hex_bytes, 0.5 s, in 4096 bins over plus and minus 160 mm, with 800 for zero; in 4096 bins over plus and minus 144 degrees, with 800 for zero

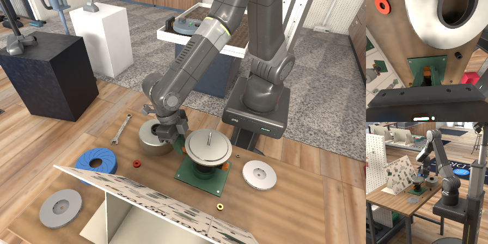R 15 539 438, 30 94 -14, 41 1 91, 17. Base. Camera 614, 3 69 72, 100 -4 0

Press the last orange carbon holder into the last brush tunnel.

73080284C800800800FFF8007FA7FF
